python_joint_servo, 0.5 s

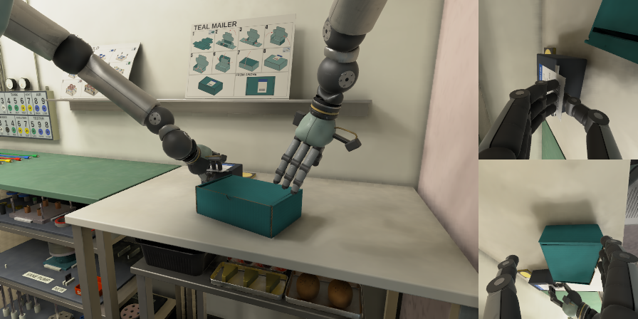R joints 98 43 -126 88 -38 12 -38, 618 -224 146, 18 34 -92, -98 8 -16, 126, tips 0 -75 145, 23 74 147, 0 74 147, -23 74 147. L joints 71 20 -117 80 -16 -67 136, 703 129 80, 84 21 -50, -48 -12 -87, 2, tips 0 11 145, 23 -8 147, 0 -9 147, -23 -9 147. Torso joints 897. Base. Camera 0 -472 315, 80 56 -21, 57 -82 0
right.servo_j([1.709, 0.754, -2.192, 1.543, -0.664, 0.214, -0.667])
right.gripper.move(0.126)
right.move_thumb(0.000, -0.075, 0.145)
right.move_index(0.023, 0.074, 0.147)
right.move_middle(0.000, 0.074, 0.147)
right.move_ring(-0.023, 0.074, 0.147)
left.servo_j([1.231, 0.350, -2.044, 1.391, -0.271, -1.169, 2.377])
left.gripper.move(0.002)
left.move_thumb(0.000, 0.011, 0.145)
left.move_index(0.023, -0.008, 0.147)
left.move_middle(0.000, -0.009, 0.147)
left.move_ring(-0.023, -0.009, 0.147)
torso.move(0.897)
base.move(0.000, 0.000, 0.000)

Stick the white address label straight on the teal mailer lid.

right.move_ring(-0.023, 0.073, 0.147)
left.servo_j([1.242, 0.352, -2.045, 1.402, -0.298, -1.170, 2.401])
left.gripper.move(0.000)
left.move_thumb(0.000, 0.000, 0.141)
left.move_index(0.023, -0.004, 0.144)
left.move_middle(0.000, -0.005, 0.145)
left.move_ring(-0.023, -0.003, 0.145)
